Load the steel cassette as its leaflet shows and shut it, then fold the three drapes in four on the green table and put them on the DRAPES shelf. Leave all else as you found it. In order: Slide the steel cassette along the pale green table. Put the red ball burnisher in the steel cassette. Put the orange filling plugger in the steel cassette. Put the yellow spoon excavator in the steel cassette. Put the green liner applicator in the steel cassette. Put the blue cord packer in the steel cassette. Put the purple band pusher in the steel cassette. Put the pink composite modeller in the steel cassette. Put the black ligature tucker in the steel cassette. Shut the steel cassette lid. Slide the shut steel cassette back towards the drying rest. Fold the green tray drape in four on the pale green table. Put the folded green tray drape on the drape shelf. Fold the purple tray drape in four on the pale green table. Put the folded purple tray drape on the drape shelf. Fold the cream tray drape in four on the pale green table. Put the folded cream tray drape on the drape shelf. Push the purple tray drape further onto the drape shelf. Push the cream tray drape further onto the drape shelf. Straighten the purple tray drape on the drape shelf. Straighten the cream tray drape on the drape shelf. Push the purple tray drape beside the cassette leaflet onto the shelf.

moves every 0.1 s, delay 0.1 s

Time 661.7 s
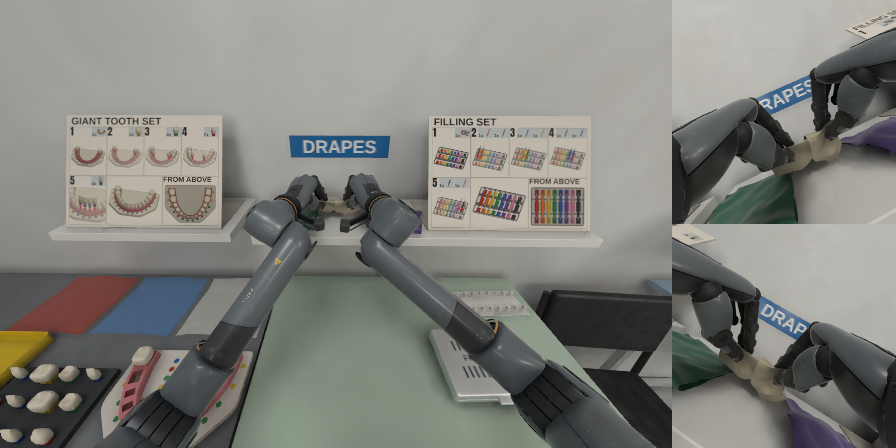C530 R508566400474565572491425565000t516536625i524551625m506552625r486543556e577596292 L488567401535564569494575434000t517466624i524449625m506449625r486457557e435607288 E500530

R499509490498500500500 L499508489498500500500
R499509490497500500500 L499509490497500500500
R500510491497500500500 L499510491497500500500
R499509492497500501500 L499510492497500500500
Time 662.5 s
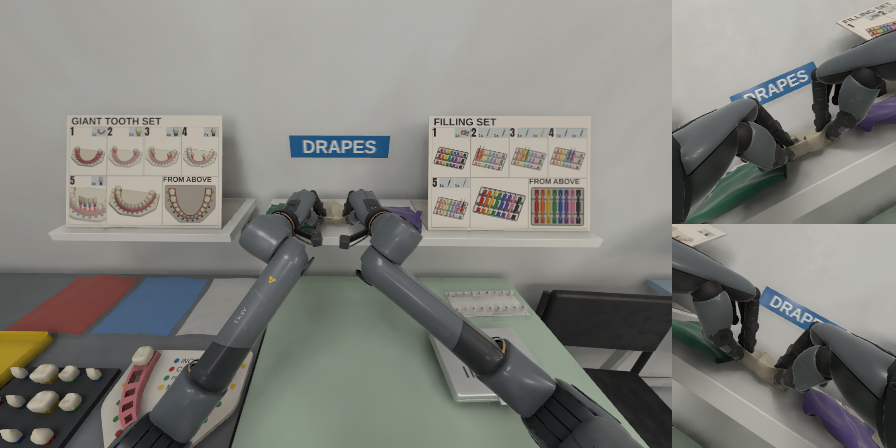C530 R508574393473570567491429570000t516536625i524551625m506551625r486543556e579601288 L487575394535568564494570429000t517466624i524449625m506449625r486457557e433612283 E500530

hold
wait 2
R500500499
hold
hold
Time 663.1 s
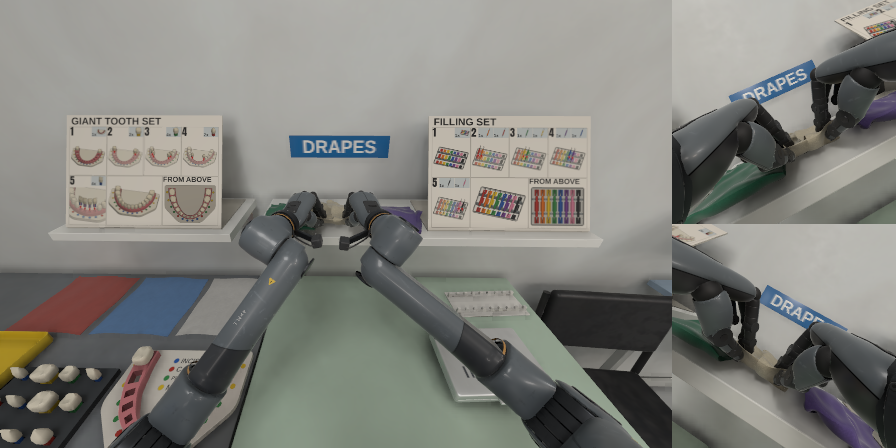C530 R508574392474570566492430571000t516536625i524551625m506551625r486543556e579601287 L487576393534569564493570428000t517466624i524449625m506449625r486457557e433612282 E500530

R500500497 L500499498500500499500
R500500494 L500498495
R501499491 L500498493
R501499491 L500497493
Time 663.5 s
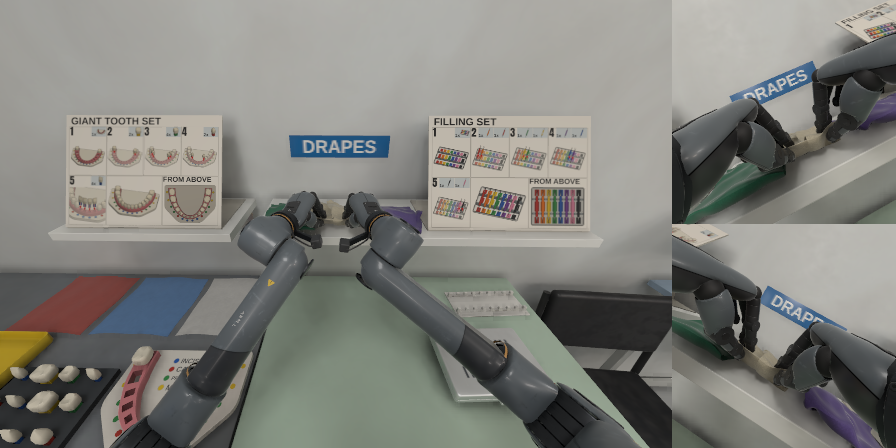C530 R508574391474570566492430571000t516536625i524551625m506551625r486543556e580602286 L487575392535569564494570428000t517466624i524449625m506449625r486457557e433613282 E500530

R500498492t502518494i500495498m500495497r500500502 L500496494t502484494i499507497m500505496r500501502
R500498495t501512496i500497498m500497498r500498506 L500497495t501489497i500502499m500501498r500501505
R500497495t501500499i501508501m500506500r500497507 L500497495t500499499i501492499m500492499r500503507
R500496494t501504499i500504501m500501500r500499505 L500495494t500497500i500496500m500496500r500502507
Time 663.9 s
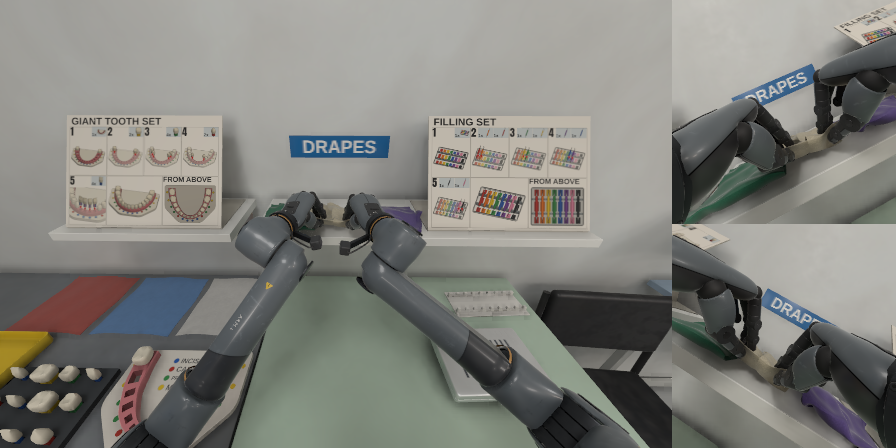C530 R508573388474570566492430571000t516536625i524551625m506552625r487541560e581603285 L487574389535569564494570428001t517465624i524447625m506448625r487458560e432613281 E500530

R500495493t501500499i501508499m500506500r500500505 L500495492t500503500i501489500m500491500r500501505
R500494491t500503499i501507499m500501500r500500504 L500495491t500501500i500496500m500497501r500500503
R500495488t500497498i501511496m500506499 L500495488t500507499i501493499m500493500
R500495485t500499499i500502499m500501499 L499496485t500501500i500500499m500499500
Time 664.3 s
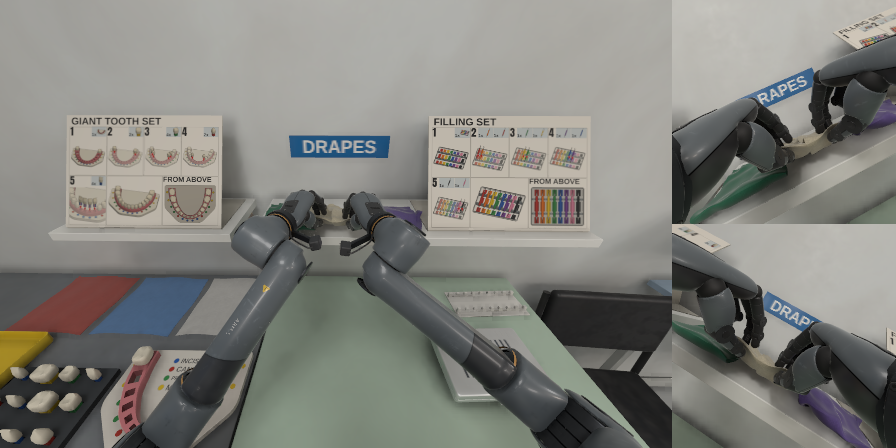C530 R508571384474570566492430571004t517537624i525558625m506557625r487540566e581603285 L487572386535569564494570429009t517465624i525439625m506440625r487460566e432614280 E500530

R503494481t500493500i500504500m500506500e509500494 L496495481t500506500i500495500m500495500
R507493477t500489501i501506502m500510501 L492493477t500510500i501491500m500491500
R512493474t500484501i501513501m500515501 L487492474t500513500i501488501m500487500
R516492474t500487500i501511500m500512500 L482492474i501491500
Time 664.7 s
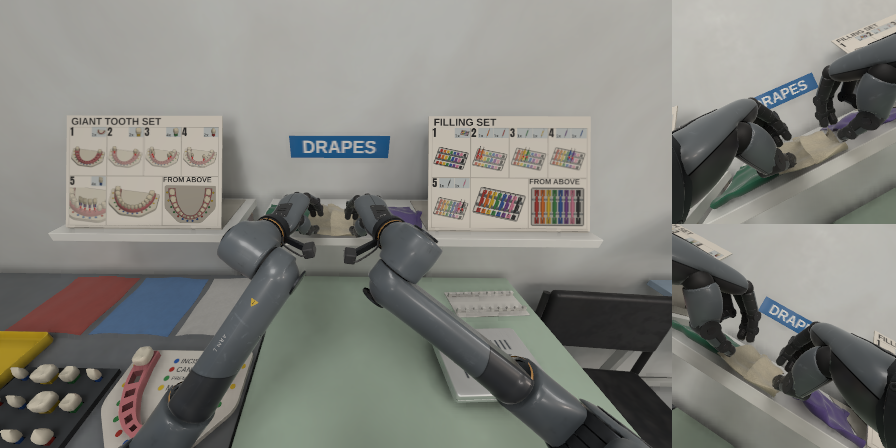C530 R510569375473570566492430571020t517529624i525565625m506565625r487540567e585603282 L485570377535569564494570429025t517474624i525432624m506432625r487460566e430616277 E500530

R520493477i501507500 L479493477
R521494480 L478494481
R518495486 L482496486i500499500
R513497491 L487497491
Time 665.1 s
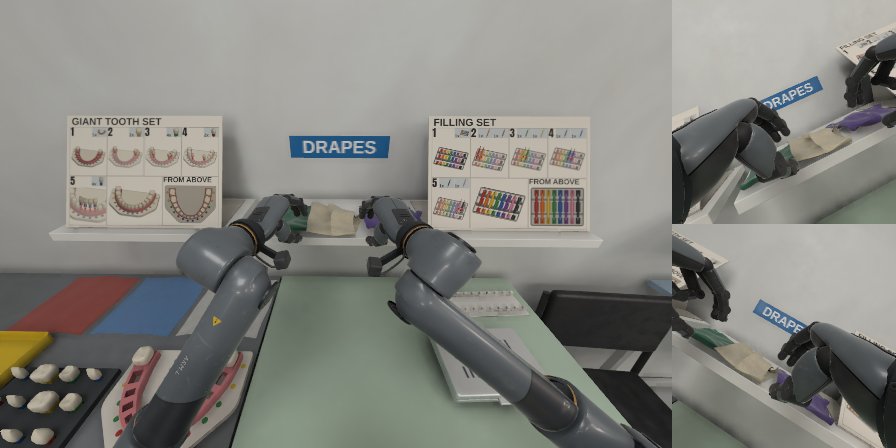C530 R518566366473570567491430570039t517519623i526575625m506575625r487540567e592604275 L476567367535569564494570429039t517481624i526425624m506425625r487460566e424618271 E500530

R508498495 L492499496
L497499499
hold
hold
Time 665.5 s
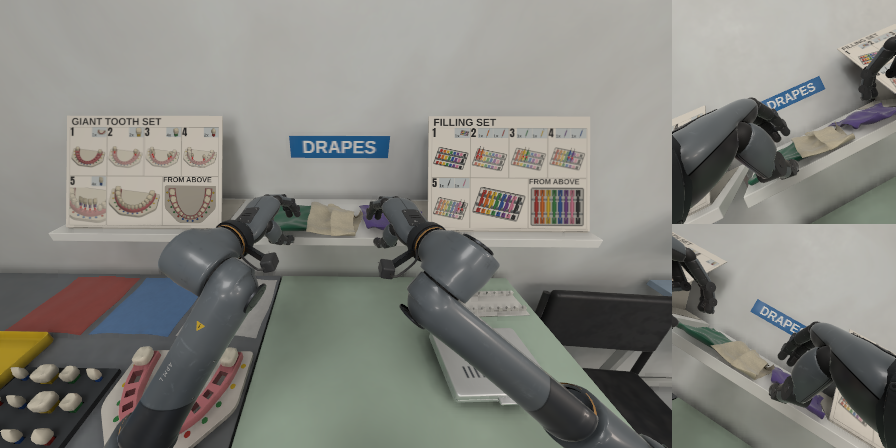C530 R521566364474570566491430571039t517519623i526575625m506575625r487540567e595604272 L473566365535569564493570429040t516481624i526425625m506425625r487460566e421618269 E500530

Rt503501501i500503500m500501500
Rt525512500i502519499m500511502r500500505
Rt547534488i504543491m500531503r500506529
Rt550554471i506555479m500561489r497544552
Rt526564457i505547474m500562478r493588536
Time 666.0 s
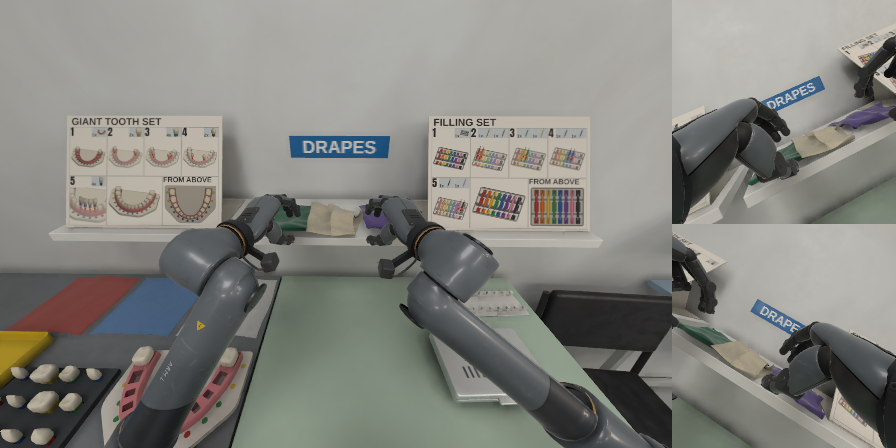C530 R521566364474570566491430571045t542530623i528594624m506587627r487539575e595604272 L473566365535569564493570429040t516481624i526425625m506425625r487460566e421618269 E500530

Rt495555460m500543476r492594503
Rt483534476i501511490r494560482
Rt494509494i500500501m500500499
Rt497495506i498479518m500483512r500502498
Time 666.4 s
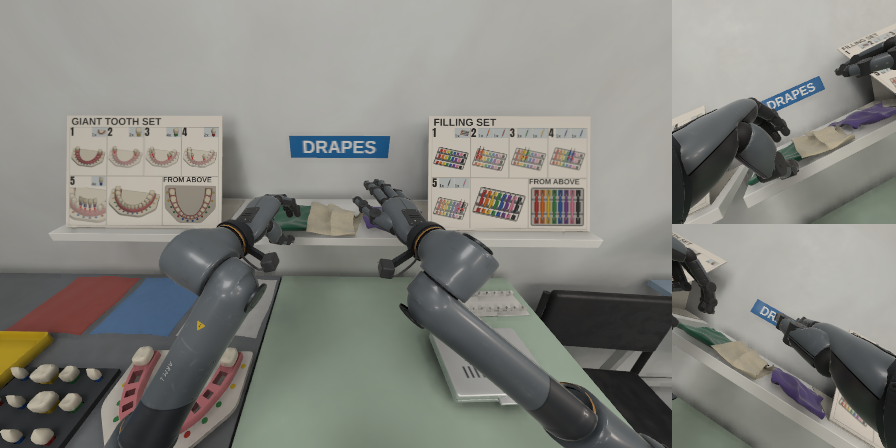C530 R521565364474570566491430571030t564598576i533641598m506649605r479635606e595604272 L473566366535569564493570429040t516481624i526425625m506425625r487460566e422618269 E500530

Rt494480512i494448530m500431518r504461517
Rt481468511i492426524m500403486r508416503
Rt470458503i493428508m500419457r507410468
Rt469461495m500461454r504444450
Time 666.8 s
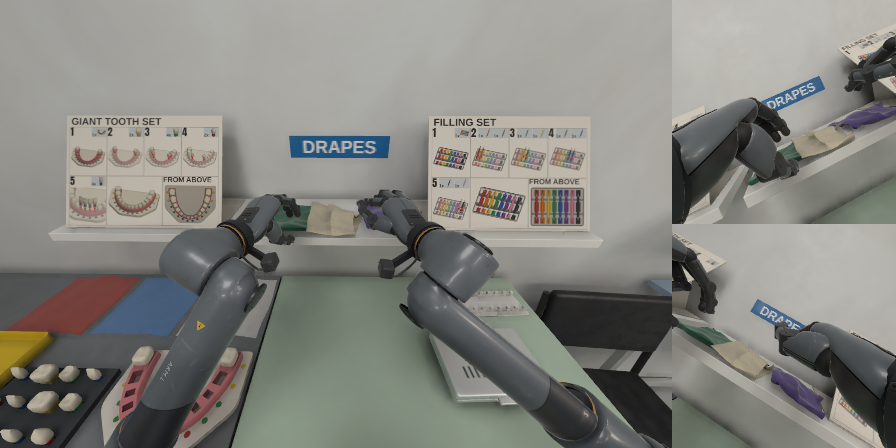C530 R521566364474570566491430571000t555584586i528594627m506582622r483598619e595604272 L473566366535569564493570429040t516481624i526425625m506425625r487460566e422618269 E500530

Rm500492476r501482461
Rt488488495i500497498m500499493r500497485
Rt491496496r500499495
R499500502t491496494i501511504 L501501500t500501500i500499500m500499500
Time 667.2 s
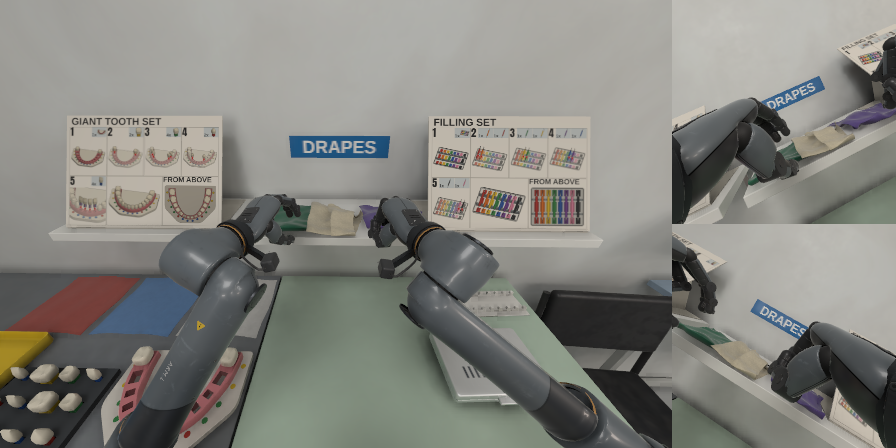C530 R521566364474570566491430571000t534548587i523538620m506544576r487541569e595604272 L473566366535569564493570429040t516481624i526425625m506425625r487460566e422618269 E500530

R499500505499500500500t492496496i501513505 L503502501
R499500509498500500500t492496495 L506504503t500504500i500497500m500497500
R499500513497499500500t492495496i501514506 L510505505
R498500518496499500500t493495495i501515506 L513506506500500499500t500504500i500496500m500496500
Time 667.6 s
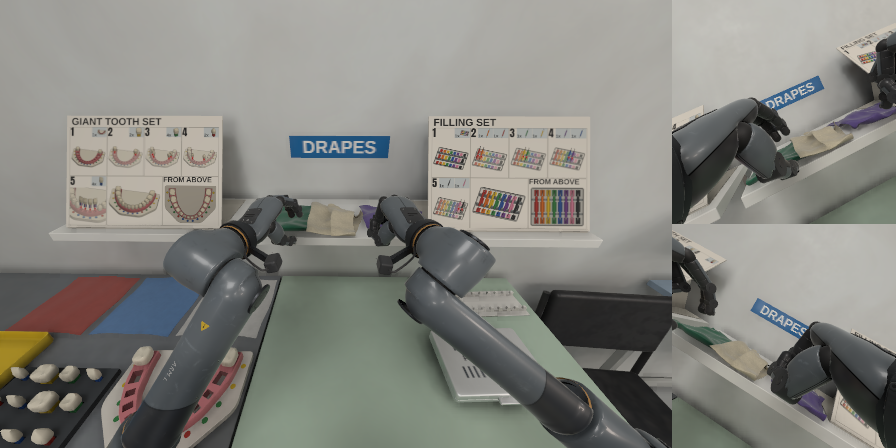C530 R521566366474571565491431572000t535546586i523536619m506544575r487540567e594604274 L475567366535569564493570428042t516482624i526424625m506423625r487460566e422618269 E500530

R498500522496499500500t493494496e497488515 L516508506t500504500i500496500m500496500
R497500524495499500500t494494495i501516506 L518509507t500504500i500496500
R497500525495499500500t494493496i501517507 L518510507t500506500i501495500m500495500
R497501525495498500500 L518510507t500503500m500497500
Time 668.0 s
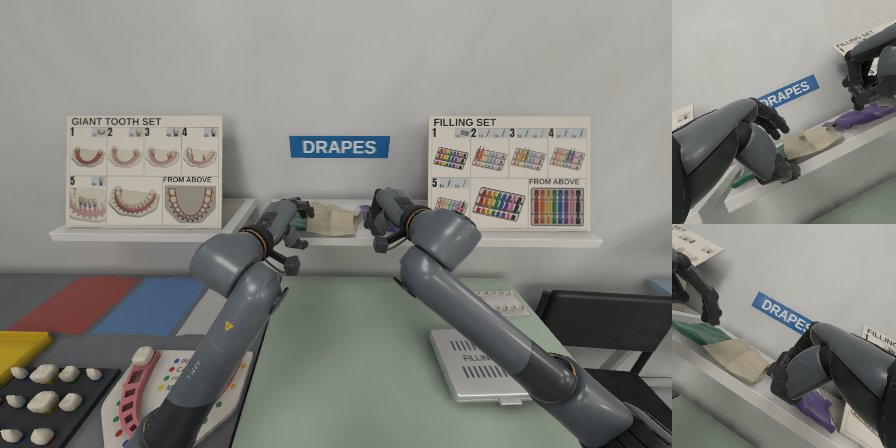C530 R520566375473575560490436576000t535545586i523535618m506544575r487540567e593599280 L481571369535569564494570428052t516487624i527419625m506419625r487460566e427619270 E500530

R497502524495498501500t495493495 L517511507t500505500i501495500m500494500
R497503524495499500500i502518507 L517511507m500497500
R496505524495499500500 L518511507t501506500i500495500m500495500
R496507523495499500500i502519507 L517512507t501504500e506500502
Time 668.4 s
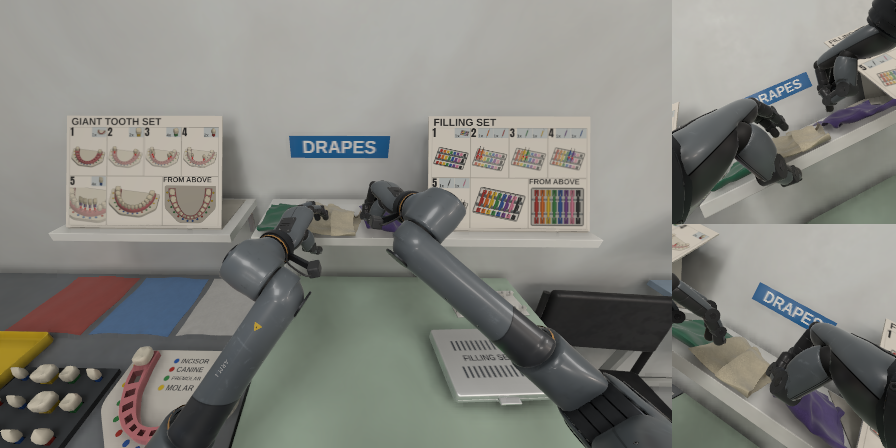C530 R518567385471580553488442581000t535544585i522533617m506544575r487540567e589594287 L489575372535569564494570428062t516493624i527414625m506413625r487460566e432620271 E500530

R496509522496499500500t495498497 L516513507t500505500i500495500m500495500e498498504
R496510520497499500500t497500498i500503501 L514514506e496497503
R497511515498499500500i500499500 L510513505
R498510510t497501499i500497500 L506511503t500501500
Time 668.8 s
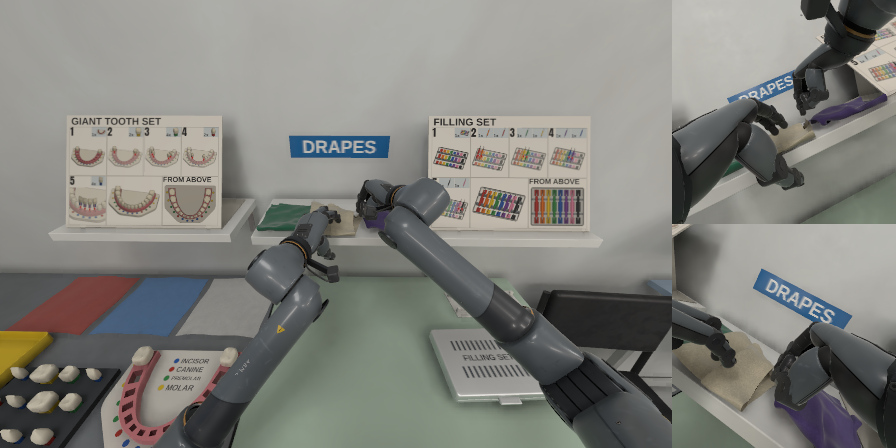C530 R517571395470583547487448584000t529541582i524552624m506544575r487540567e585590292 L496581375535569564494570428073t517498624i528408625m506409625r487460566e433619272 E500530

R500509505499500500500 L504509501
R500506502t498502499i500500501 L503506501
Rt498502499i500497499
Ri500498499
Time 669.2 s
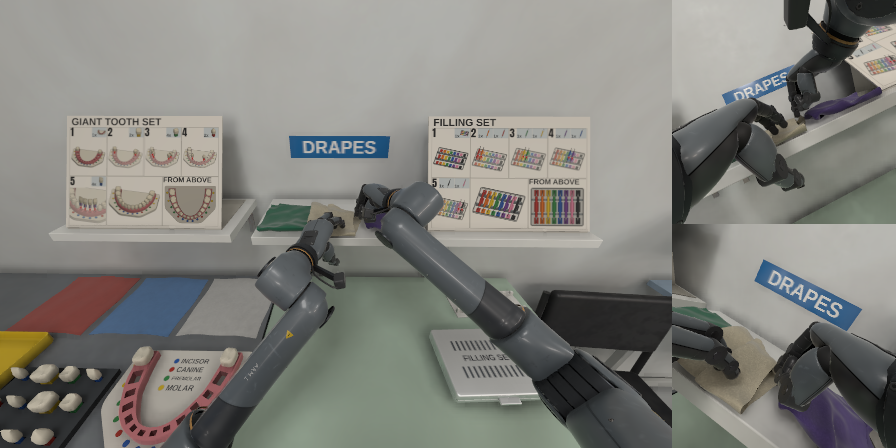C530 R516575398470584545486449585000t526542581i524550625m506544575r487540567e583591293 L498585376535569564494570428074t517499624i528408625m506408625r487460566e434620271 E500530

hold
hold
R501501499501500501500t500501499i500502501 L500500499
R501503498 L500502499500499501500
